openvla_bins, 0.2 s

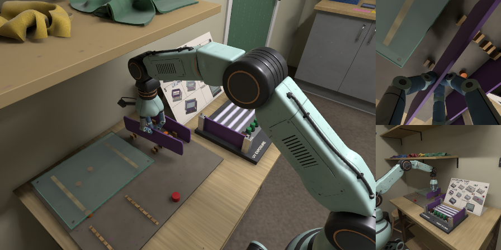R -131 15 865, -2 75 66, 50 -57 65, 0, tips 0 -10 146, 4 5 145, -6 5 145. Base. Camera 690, 2 -75 -66

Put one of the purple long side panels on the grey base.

161 130 111 128 111 112 66 128 128 128 128 128 128 128 128 128 128 128 128
